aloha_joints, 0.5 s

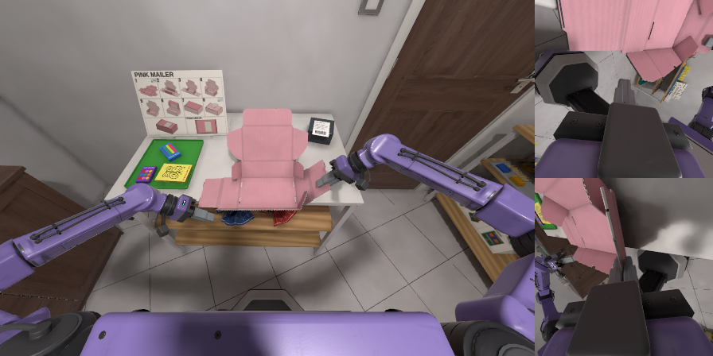R joints 87 66 85 103 -39 -73 47, 496 -193 99, 0 61 -79, 0 -79 -61, 7. L joints 42 81 115 116 -38 -60 26, 400 201 30, 0 -77 -63, 0 -63 77, 0. Torso joints 701. Base. Head 0 52. Camera 124 0 610, 62 0 -79, 0 -100 0
[0.728, 1.408, 2.002, 2.028, -0.666, -1.039, 0.449, 0.00, 1.517, 1.151, 1.488, 1.799, -0.685, -1.274, 0.821, 0.07, 0.701, 0.000, 0.000, 0.000, -0.001, 0.909]

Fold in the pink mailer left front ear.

[0.802, 1.243, 2.046, 1.950, -0.778, -1.139, 0.670, 0.00, 1.514, 1.150, 1.488, 1.796, -0.684, -1.273, 0.816, 0.00, 0.702, 0.000, 0.000, 0.000, -0.001, 0.909]
